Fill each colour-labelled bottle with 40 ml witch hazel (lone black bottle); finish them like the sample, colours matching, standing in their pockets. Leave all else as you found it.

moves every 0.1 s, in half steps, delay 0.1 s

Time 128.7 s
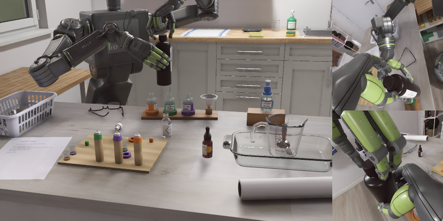C519 R494577617573560533543499410048t514516624i521579625m503580625r487577622l472576609e383584606 L496555619500600500598500519046t515483625i523423626m506423625r490460566l478461559e544536682

L498500502t500494500i500506500m500505500
L500498502498498500500t500495500i500506500m500505500
Lt500495500i500506500m500505500
Rt504548482r501491498 L500498504500496500500t500495500i500506500m500505500
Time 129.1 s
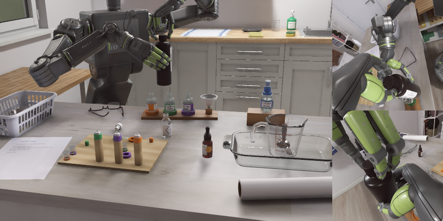C519 R494577617573560533543499410048t514516624i521579625m503580625r487577622l472576609e383584606 L495555618500600500598500520034t515477625i523429626m506428625r490460566l478461559e544536682

L499498504500488500500t500498500i500507500m500505500
L498498502500474500500t500500499i500502500m500505500
L500498504500454500500i500501499m500505500e524486535
L500498504500434500500m500506499
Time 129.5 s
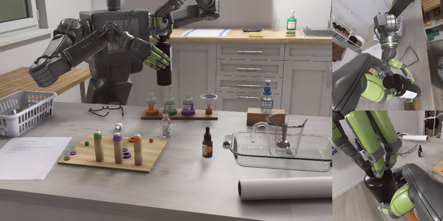C519 R494577617573560534543499410048t514516624i521578625m503580625r487577622l472576609e383584606 L495555618500600500595500530026t514476625i524436626m506435626r490460566l478461559e546536684

L500496504498416500500t501491499i500506499m500502499r500500499
L499496504498406500500t502484497i499509498m500504497r500500497l501499498
L499496504498404500500t503478495i499511498m500507497e501442542
L496496502500402500500t503480495i498510497m500508496r500500497l501499497
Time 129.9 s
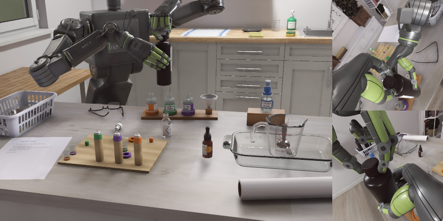C519 R494577617573560534543499410048t514516624i521578625m503580625r487577622l472576609e383584606 L496555619501600500569499572025t514476624i524437626m506436626r490460566l478461559e551529695

L496496500500400500500t504481495m499509497r500500497
L496498500498400500500m499509496l500500498e453432498
L498498500498400500500t505482495r500500497l500500498
L498496502500400500500e428440475
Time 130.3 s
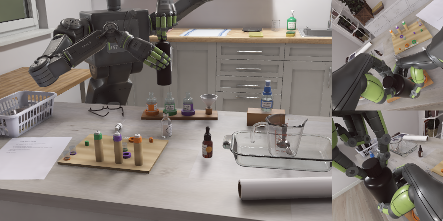C519 R494577617573560533543499410048t514515624i521578625m503580625r487577622l472576609e383583606 L495555619500600500494500600023t513474624i524437626m506435625r491460561l479460556e545514698

L498498502500400500500r500500497l500500498
L498498502500400500500
L496498502500400500500i499511496m500508497r499499498l500499498e412472454
L496498502500404500500
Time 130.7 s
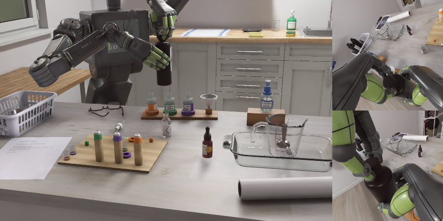C519 R494577617573560533543499410048t514516624i521578625m503580625r487577622l472576609e383584606 L495555618500600500428500569023t515474624i524437626m506436625r491460558l479460553e529504692

L499498504500414500500
L499500504500432500500r500499499l500499498
L499500504500460500500
R502496504498500502500t505548481i500474494m501485496r500492498
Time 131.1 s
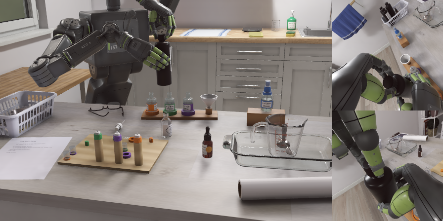C519 R494577617573560533543499410048t514516624i521578625m503580625r487577622l472576609e383584606 L495554618500600500402500518023t515474624i525437625m506436625r490459557l478459552e514502683

Lr500498499
hold
L499496504
L498494502
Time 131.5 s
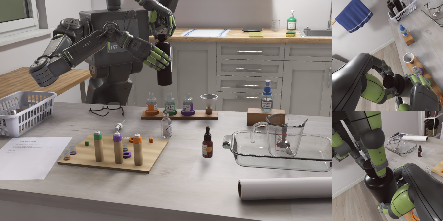C519 R494577617572561533543499410048t514516624i521578625m504580625r487577621l472576609e383583606 L495555618500600500400500507023t515474624i525437625m506436625r490457556l478458551e513502682

L498490502
R500498504 L500488504e492496503
L500490504e494496503
L500492504e496498500
